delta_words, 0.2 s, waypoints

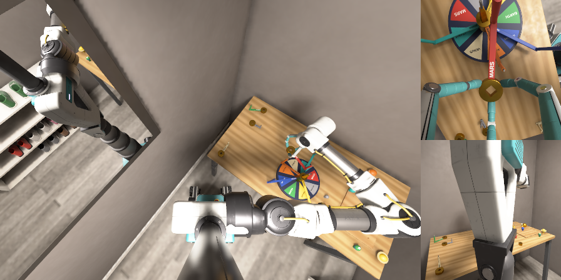R 447 954 309, -1 100 0, -100 0 -4, 39, tips 0 -25 198, 22 13 199, -22 14 199. Base. Camera 1925, -1 93 36, 100 1 0

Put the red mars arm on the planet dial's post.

R right 28 up 11 near 22 ccw 21 close 14t500527491i464479483m536476483 B500500500
